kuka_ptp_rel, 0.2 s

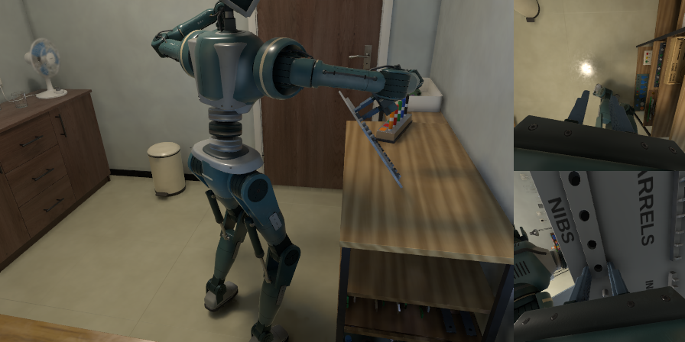R joints 77 59 -88 78 -44 104 -24, 384 -282 1028, -59 58 -56, 40 -39 -83, 30. L joints 51 89 -19 126 -75 113 60, 302 380 1177, 8 3 -100, 34 -94 0, 36. Torso joints 466. Base. Camera -772 -1026 1486, 58 68 -45, 74 -67 -5

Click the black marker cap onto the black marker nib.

R: PTP_REL {A1 0.00, A2 0.04, A3 0.01, A4 0.05, A5 0.00, A6 -0.01, A7 0.00}
R: GRIP(0.0)
SET_base({forward -2.4, left -26.8, turn_left -2.54})
